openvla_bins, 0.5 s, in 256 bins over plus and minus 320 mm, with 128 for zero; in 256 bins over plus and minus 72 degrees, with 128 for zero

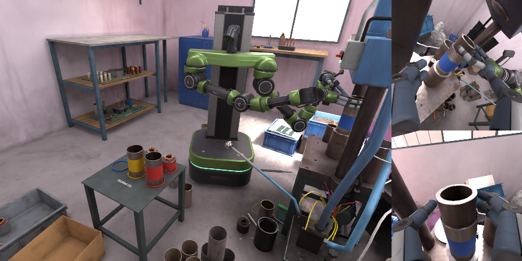R 764 -140 1081, 96 24 -17, -26 43 -87, 76, tips 0 -47 146, 12 46 147, -12 46 147. L 770 -211 1213, 2 69 -72, -79 -43 -44, 110, tips 0 64 146, 12 -63 147, -12 -63 147. Base. Camera 1119, 4 -89 -45

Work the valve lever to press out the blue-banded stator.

103 124 130 124 128 131 145 128 129 128 128 127 128 128 127 128 121 133 131 133 131 132 246 128 131 128 128 126 128 128 126 128 128 128 128
